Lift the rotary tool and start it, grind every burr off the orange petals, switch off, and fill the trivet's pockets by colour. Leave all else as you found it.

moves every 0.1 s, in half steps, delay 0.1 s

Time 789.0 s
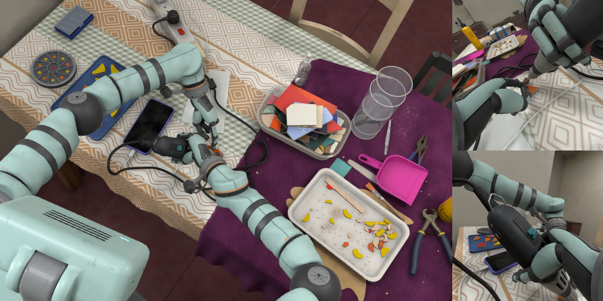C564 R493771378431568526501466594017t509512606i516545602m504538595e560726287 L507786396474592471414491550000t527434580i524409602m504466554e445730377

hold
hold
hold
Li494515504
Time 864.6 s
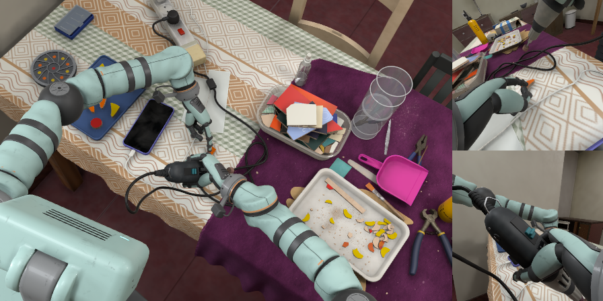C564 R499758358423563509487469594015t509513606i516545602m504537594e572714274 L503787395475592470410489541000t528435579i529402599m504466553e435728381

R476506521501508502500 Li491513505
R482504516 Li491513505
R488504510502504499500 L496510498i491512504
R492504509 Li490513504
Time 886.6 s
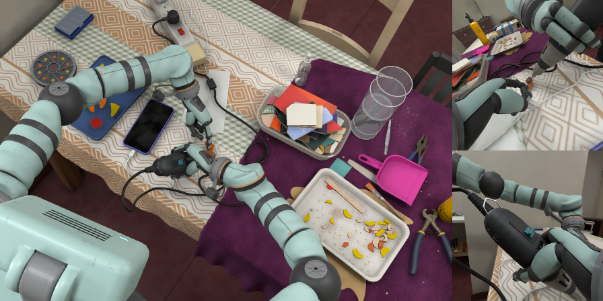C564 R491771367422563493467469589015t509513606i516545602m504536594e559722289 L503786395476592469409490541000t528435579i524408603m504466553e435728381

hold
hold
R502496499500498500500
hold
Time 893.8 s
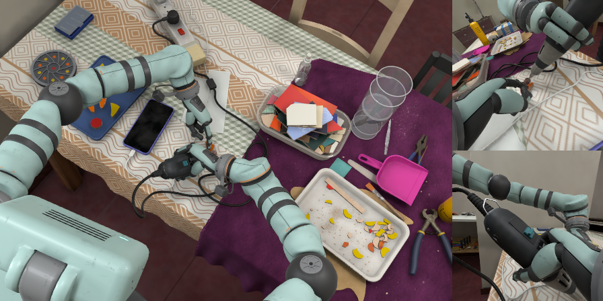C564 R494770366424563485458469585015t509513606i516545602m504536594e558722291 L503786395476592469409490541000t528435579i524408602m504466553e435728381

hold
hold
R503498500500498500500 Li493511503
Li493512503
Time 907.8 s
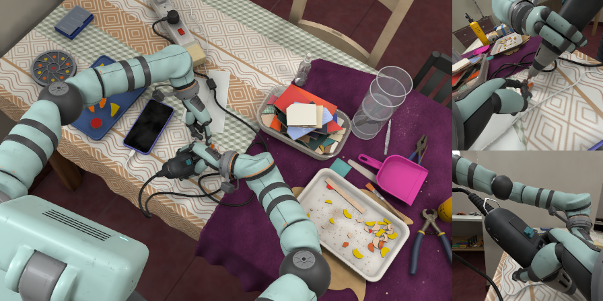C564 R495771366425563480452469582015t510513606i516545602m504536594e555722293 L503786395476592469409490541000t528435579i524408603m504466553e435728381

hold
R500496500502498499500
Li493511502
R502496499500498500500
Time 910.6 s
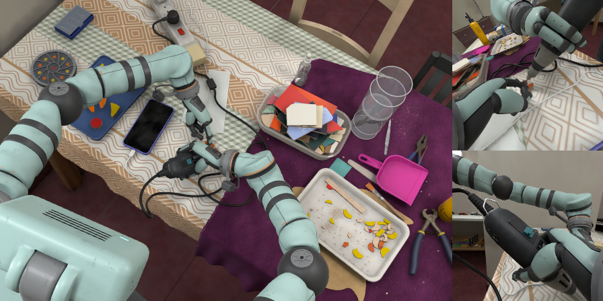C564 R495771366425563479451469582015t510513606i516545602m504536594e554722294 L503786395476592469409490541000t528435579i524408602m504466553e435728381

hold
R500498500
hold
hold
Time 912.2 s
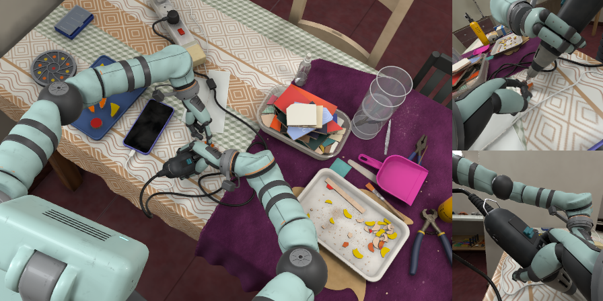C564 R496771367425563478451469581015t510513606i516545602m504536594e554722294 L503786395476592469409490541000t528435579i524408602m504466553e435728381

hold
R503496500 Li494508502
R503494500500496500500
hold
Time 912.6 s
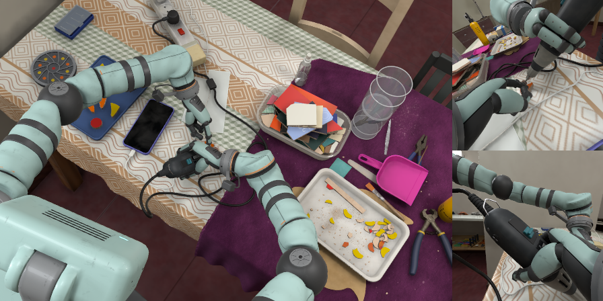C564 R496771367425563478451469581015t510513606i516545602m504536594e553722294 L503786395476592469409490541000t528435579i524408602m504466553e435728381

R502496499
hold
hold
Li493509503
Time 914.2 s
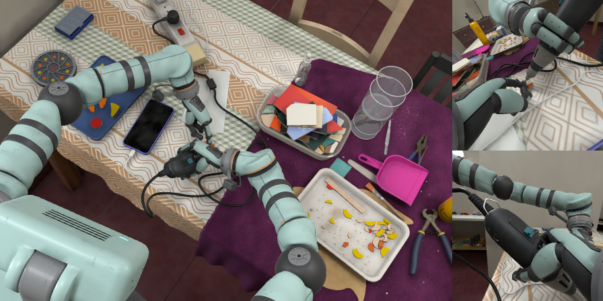C564 R496771367425563477450469581015t510513606i516545602m504536594e553722294 L503786395476592469409490541000t528435579i524408602m504466553e435728381

Li494509502
hold
hold
hold
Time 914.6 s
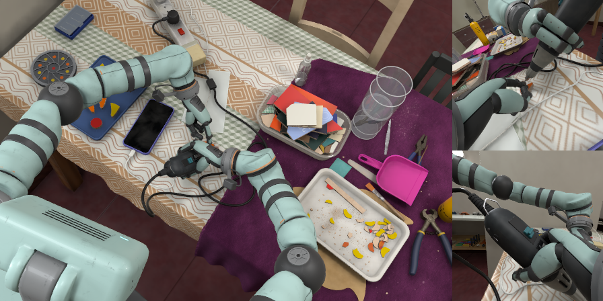C564 R496771367425563477450470581015t510513606i516545602m504536594e553722294 L503786395476592469409490541000t528435579i524408602m504466553e435728381

Li494510503
hold
hold
hold
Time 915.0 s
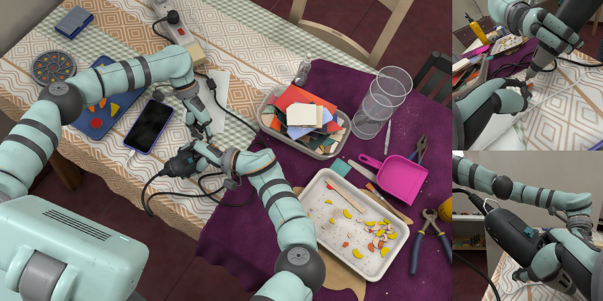C564 R496771367425563477450469581015t510513606i516545602m504536594e553722294 L503786395476592469409490541000t528435579i524408602m504466553e435728381

hold
hold
Li493511503
R500496500
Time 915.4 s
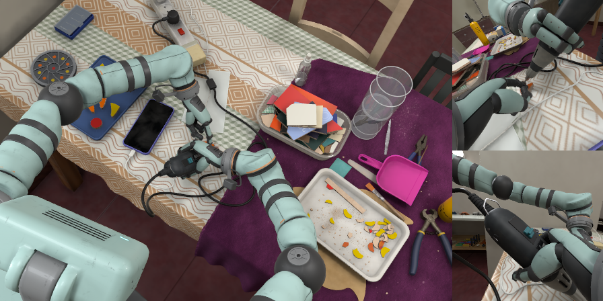C564 R496771367425563477450469581015t510513606i516545602m504536594e553722294 L503786395476592469409490541000t528435579i524408602m504466553e435728381

hold
hold
Li493511504
hold
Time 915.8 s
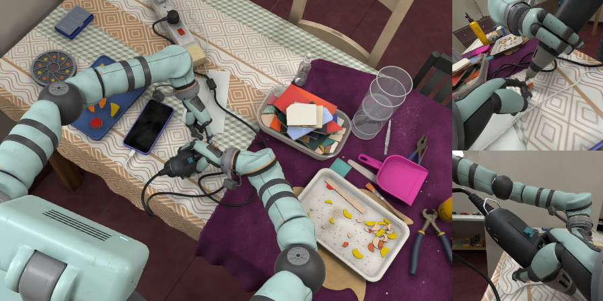C564 R496771367425563477450469581015t510513606i516545602m504536594e553722295 L503786395476592469409490541000t528435579i524408602m504466553e435728381

hold
hold
Li494509503
hold
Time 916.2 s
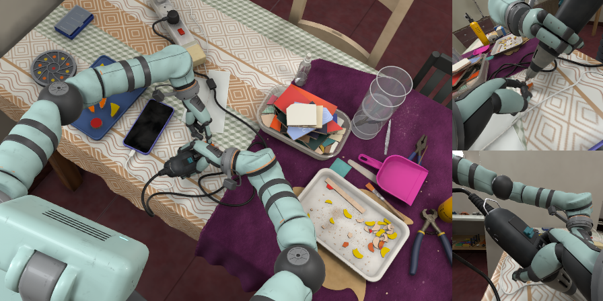C564 R496771367425563477450470581015t510513606i516545602m504536594e553722295 L503786395476592469409490541000t528435579i524408602m504466553e435728381

R500496500
hold
hold
hold
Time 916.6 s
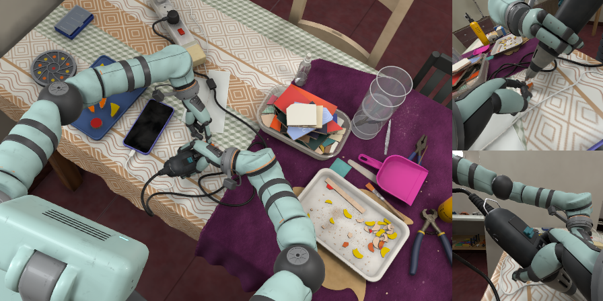C564 R496771367425563477450470581015t510513606i516545602m504536594e553722295 L503786395476592469409490541000t528435579i524408603m504466553e435728381

Li493510502
hold
Li494509502
Li494510502
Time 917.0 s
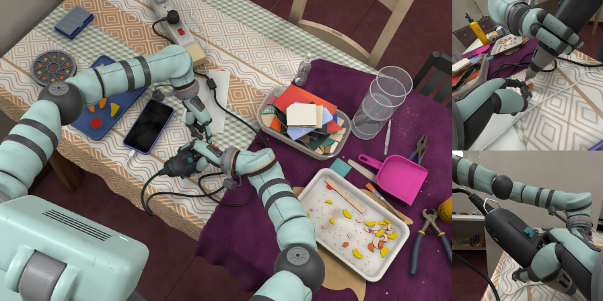C564 R496771367425563477450470581015t510513606i516545602m504536594e553722295 L503786395476592469409490541000t528435579i524408602m504466553e435728381

hold
R500496500
Li493511503
R502496499
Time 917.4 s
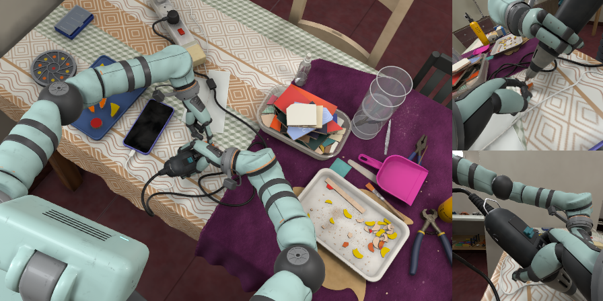C564 R496771367425563477450470581015t510513606i516545602m504536594e553722295 L503786395476592469409490541000t528435579i524408601m504466553e435728381

R502494499500496500500 Li493512503
hold
R503494500
hold
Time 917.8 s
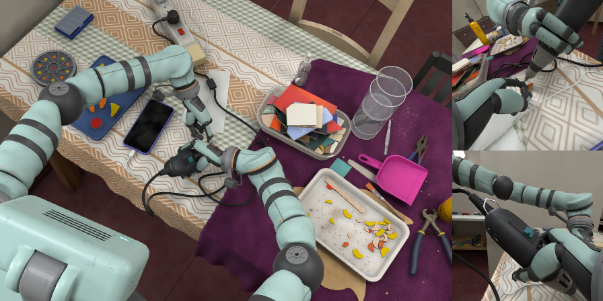C564 R496771367426563476449470580015t510513606i516545602m504536594e552722295 L503786395476592469409490541000t528435579i524408601m504466553e435728381

hold
Li494512504
hold
hold
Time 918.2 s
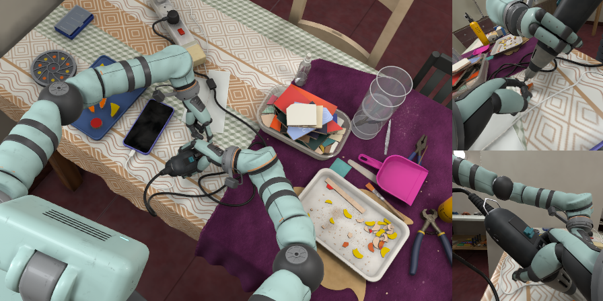C564 R497771367426563476449470580015t510513606i516545602m504536594e552722295 L503786395476592469409490541000t528435579i524408602m504466553e435728381

Li494510503
hold
hold
hold
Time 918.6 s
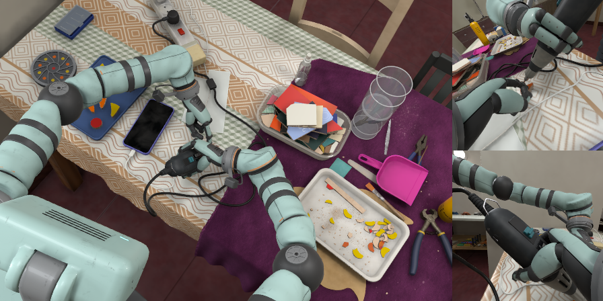C564 R497771367426563476449470580015t510513606i516545602m504536594e552722295 L503786395476592469409490541000t528435579i524408602m504466553e435728381

hold
R501496502
hold
hold
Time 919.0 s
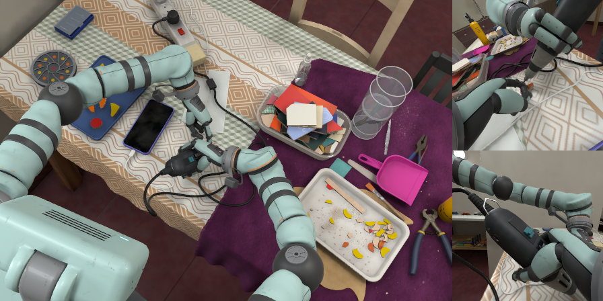C564 R497771368426563476449470580015t510513606i516545602m504536594e552722295 L503786395476592469409490541000t528435579i524408602m504466553e435728381

hold
hold
hold
hold
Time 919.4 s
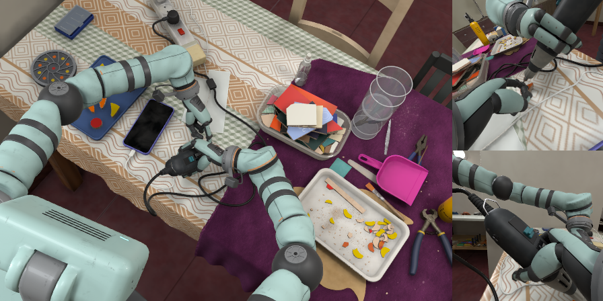C564 R497771368426563476449470580015t510513606i516545602m504536594e552722295 L503786395476592469409490541000t528435579i524408602m504466553e435728381

hold
Li493510503
hold
Li493509503
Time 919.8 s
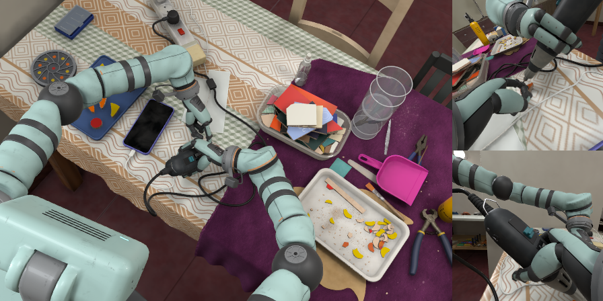C564 R497771368426563476449470580015t510513606i516545602m504536594e552722295 L503786395476592469409490541000t528435579i524408602m504466553e435728381

hold
hold
hold
hold
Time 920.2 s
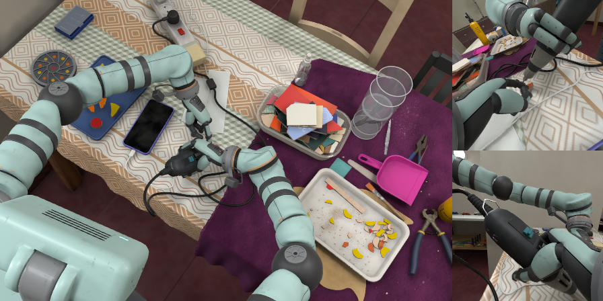C564 R497771368426563476449470580015t510513606i516545602m504536594e552722295 L503786395476592469409490541000t528435579i524408602m504466553e435728381

Li493510502
hold
Li494509502
R500496500
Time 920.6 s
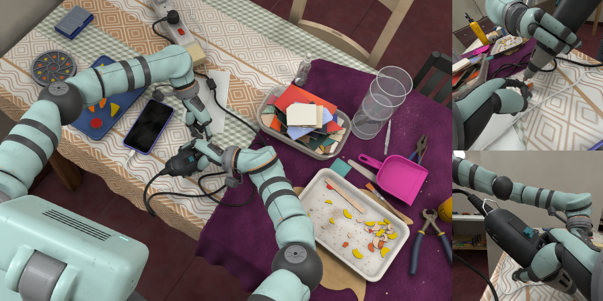C564 R497771368426563476449470580015t510513606i516545602m504536594e552722295 L503786395476592469409490541000t528435579i524408602m504466553e435728381

hold
hold
Li493510503
hold
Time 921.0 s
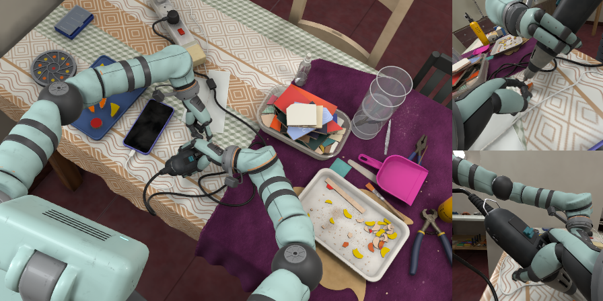C564 R497771368426563476449470580015t510513606i516545602m504536594e552722295 L503786395476592469409490541000t528435579i524408602m504466553e435728381

hold
R503496500
hold
R500496500
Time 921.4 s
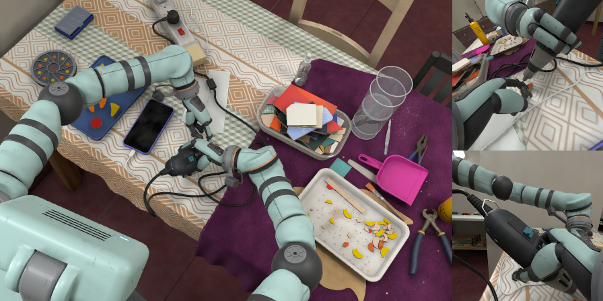C564 R497771368426563476449470580015t510513606i516545602m504536594e552722295 L503786395476592469409490541000t528435579i524407602m504466553e435728381

hold
hold
hold
hold
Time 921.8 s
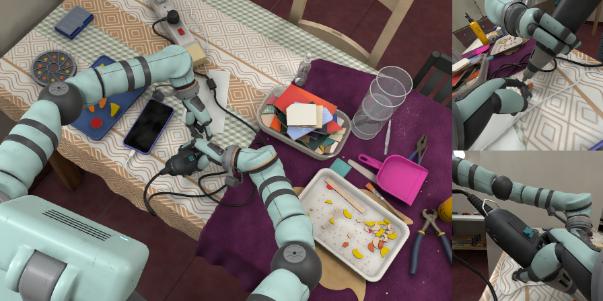C564 R497771368426563476449470580015t510513606i516545602m504536594e551722296 L503786395476592469409490541000t528435579i524407602m504466553e435728381

hold
R502496499
R503498497500498500500 Li493510504
R503498497500496500500
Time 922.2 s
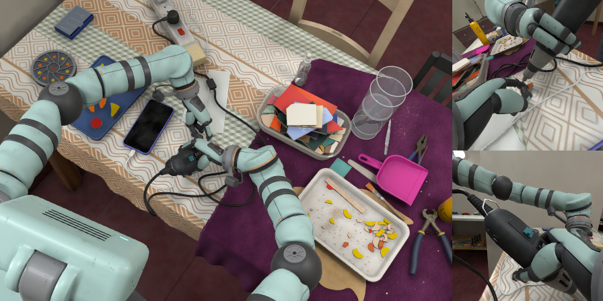C564 R497771368426563476449470580015t510513606i516545602m504536594e551723296 L503786395476592469409490541000t528435579i524407602m504466553e435728381

hold
R500496497 Li494509503
Li494510503
hold
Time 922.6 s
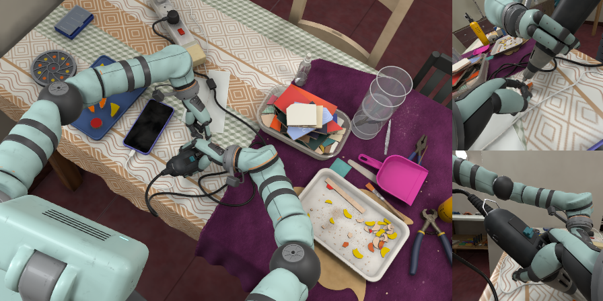C564 R497771368426563475448470580015t510513606i516545602m504536594e551723296 L503786395476592469409490541000t528435579i524407602m504466553e435728381

hold
hold
hold
R500496500
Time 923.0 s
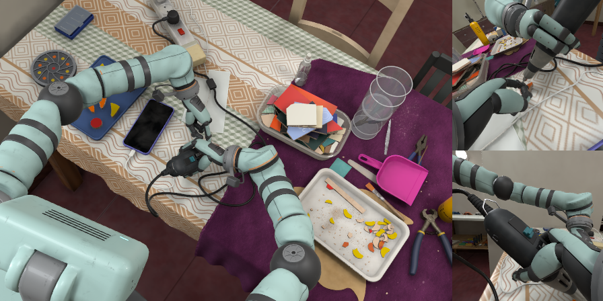C564 R497771368426563475448470580015t510513606i516545602m504536594e551723296 L503786395476592469409490541000t528435579i524407602m504466553e435728381

Li493510502
hold
hold
Li493511502
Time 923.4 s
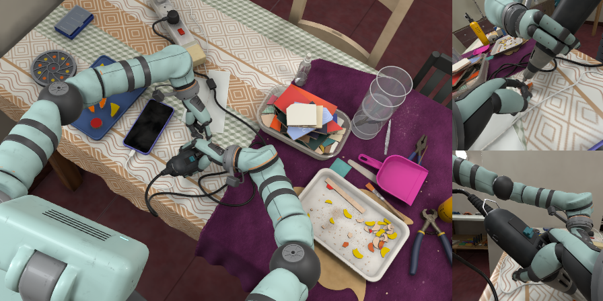C564 R497771368426563475448470580015t510513606i516545602m504536594e551723296 L503786395476592469409490541000t528435579i524407602m504466553e435728381

hold
hold
hold
R500496500
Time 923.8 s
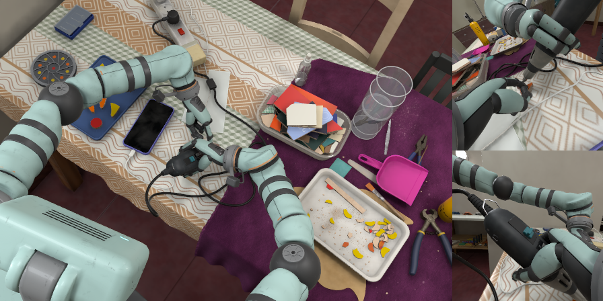C564 R497771368426563475448470580015t510513606i516545602m504536594e551723296 L503786395476592469409490541000t528435579i524408601m504466553e435728381

Li494510503
hold
hold
hold
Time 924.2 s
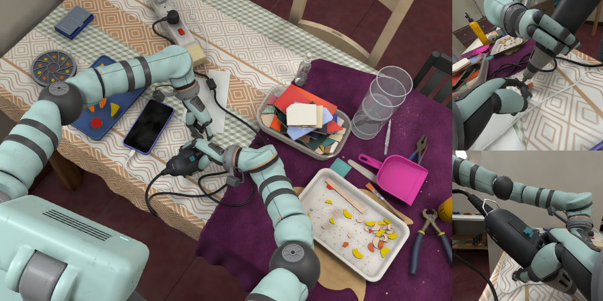C564 R497771368426563475448470580015t510513606i516545602m504536594e551723296 L503786395476592469409490541000t528435579i524408601m504466553e435728381

Li493510504
hold
R500496500 Li493512504
hold
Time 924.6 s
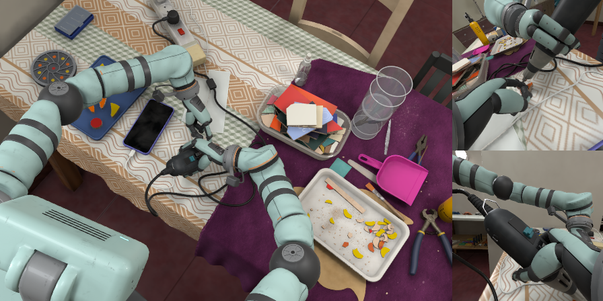C564 R497771368426563475448470580015t510513606i516545602m504536594e551723296 L503786395476592469409490541000t528435579i524407602m504466553e435728381

hold
hold
hold
hold
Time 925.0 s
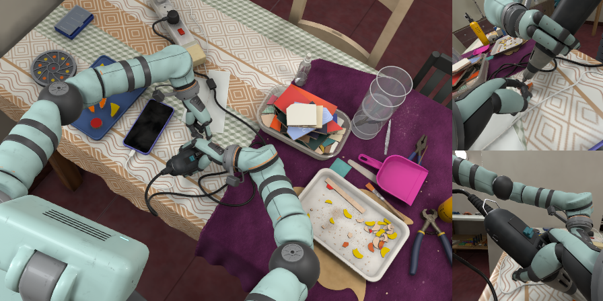C564 R497771368426563475448470580015t510513606i516545602m504536594e551723296 L503786395476592469409490541000t528435579i524408602m504466553e435728381

R500496500
R500496500503500500500
hold
R500496500500500500500
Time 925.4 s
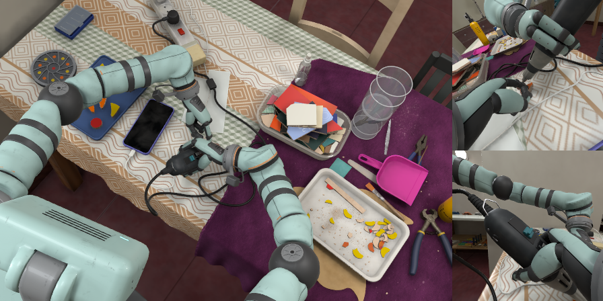C564 R497771368426563476448469580015t510513606i516545602m504536594e551723296 L503786395476592469409490541000t528435579i524408602m504466553e435728381

hold
hold
hold
hold
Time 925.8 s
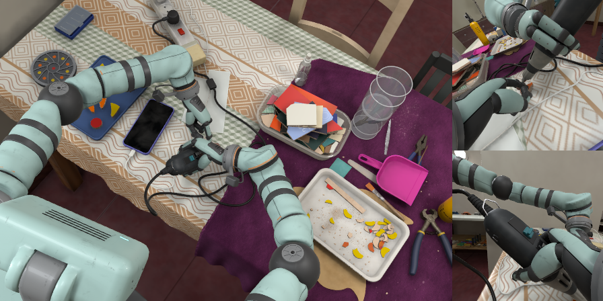C564 R497771368426563476448469580015t510513606i516545602m504536594e551723296 L503786395476592469409490541000t528435579i524408602m504466553e435728381

Li494512503
hold
R500496500500500500500
hold
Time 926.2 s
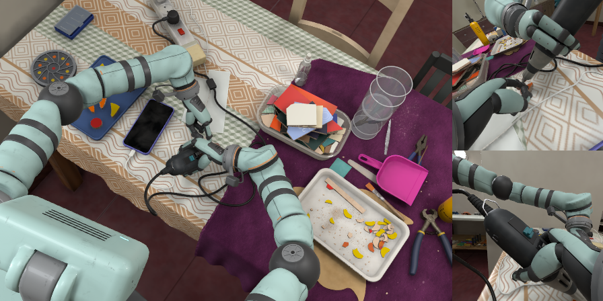C564 R497771368426563476448469580015t510513606i516545602m504536594e551723296 L503786395476592469409490541000t528435579i524408602m504466553e435728381

Li493512502
hold
hold
Li494511503
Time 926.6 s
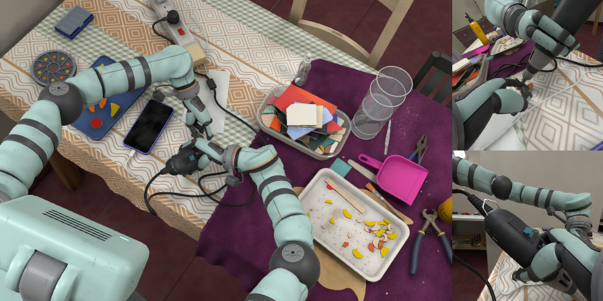C564 R497771369426563476448469580015t510513606i516545602m504536594e551723296 L503786395476592469409490541000t528435579i524408601m504466553e435728381

hold
hold
R500496497
R502496496500498500500
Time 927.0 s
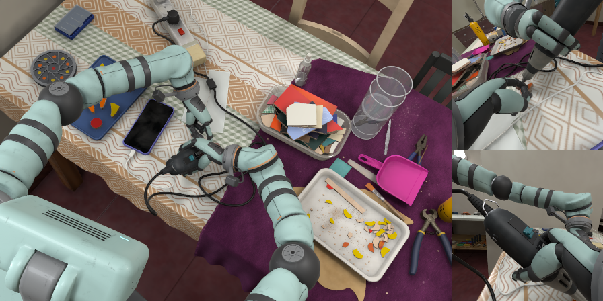C564 R497771369426563476448469580015t510513606i516545602m504536594e551723296 L503786395476592469409490541000t528435579i524408601m504466553e435728381

hold
R502496499500498500500 Li493511504
R502496499500498500500
Li493512504
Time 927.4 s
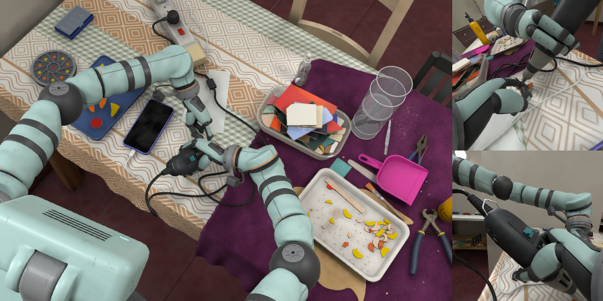C564 R497771368426563476448469580015t510513606i516545602m504536594e551723296 L503786395476592469409490541000t528435579i524408601m504466553e435728381

hold
hold
hold
hold
